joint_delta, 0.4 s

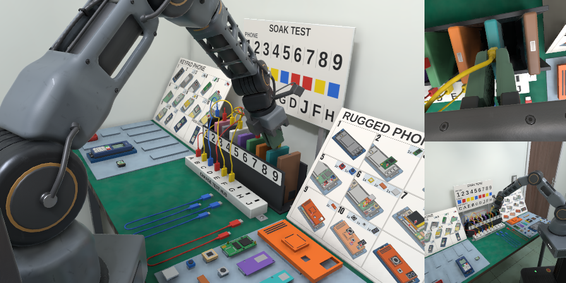R joints 35 40 90 -22 27 39, 524 -363 974, 25 -38 -89, -83 -55 0, 7. Torso joints 548. Base. Camera -269 -231 1307, 92 3 -39, 3 -100 0

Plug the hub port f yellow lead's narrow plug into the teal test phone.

R496503528422458583493 B500500500
